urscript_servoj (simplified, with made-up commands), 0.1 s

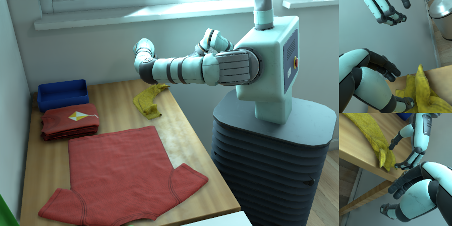R joints 29 37 -21 138 71 -119 73, 423 -153 847, 0 1 -100, 94 35 0, 19, tips 13 24 105, 18 56 105, 4 55 105. L joints 85 21 -68 62 123 -74 -32, 532 -79 820, 0 4 -100, 22 97 4, 40, tips 13 -13 104, 17 -66 105, 3 -65 105. Torso joints 184. Base. Camera -192 1156 1536, 41 -74 -53, -88 -48 0
right: servoj([0.5129, 0.6527, -0.3677, 2.4062, 1.2343, -2.0756, 1.2721])
right: rq_move(194)
right: set_thumb([0.013, 0.024, 0.105])
right: set_index([0.018, 0.056, 0.105])
right: set_middle([0.004, 0.055, 0.105])
left: servoj([1.4841, 0.3617, -1.1874, 1.0876, 2.1459, -1.2915, -0.5651])
left: rq_move(130)
left: set_thumb([0.013, -0.013, 0.104])
left: set_index([0.017, -0.066, 0.105])
left: set_middle([0.003, -0.065, 0.105])
set_torso([0.184])
set_base([0.000, 0.000, 0.0000])

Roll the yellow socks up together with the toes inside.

right: servoj([0.5084, 0.6533, -0.3685, 2.4080, 1.2312, -2.0735, 1.2715])
right: set_thumb([0.013, 0.023, 0.105])
right: set_index([0.018, 0.055, 0.105])
left: servoj([1.4691, 0.3559, -1.1889, 1.0801, 2.1296, -1.2777, -0.5781])
left: rq_move(129)
left: set_middle([0.003, -0.064, 0.105])
